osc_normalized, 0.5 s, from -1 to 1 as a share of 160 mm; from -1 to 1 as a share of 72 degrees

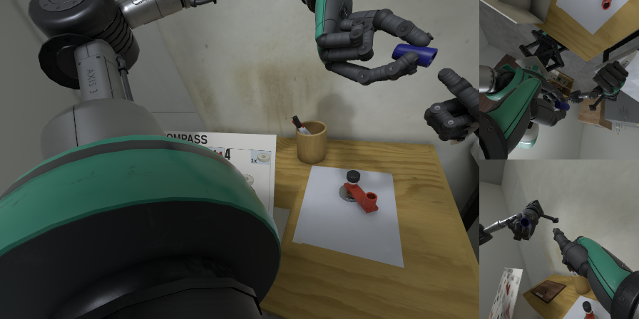R 442 265 255, -67 71 -23, 49 65 59, 0, tips 65 95 79, 23 47 60, 5 47 60, -12 43 59, -29 42 58. L 399 263 373, 25 -96 -12, 62 6 78, 9, tips 14 -35 124, 24 -61 125, 7 -56 125, -10 -43 56, -22 -42 51. Base. Head 67 32. Camera 129 83 463, 21 78 -59, 90 -39 -20

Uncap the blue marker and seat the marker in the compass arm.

[-0.029, 0.407, -0.256, -0.144, 0.324, -0.123, 1.00, 0.000, 0.000, 0.000, 0.000, 0.000, 0.000, 0.000, 0.000, 0.000, 0.000, 0.000, 0.000, 0.000, 0.000, 0.000, -0.089, -0.002, -0.555, -0.006, 0.190, 0.294, 1.00, 0.000, 0.000, 0.000, 0.000, 0.000, 0.000, 0.000, 0.000, 0.000, 0.000, 0.000, 0.000, 0.000, 0.000, 0.000, 0.000, 0.000, 0.000, 0.000, 0.000]
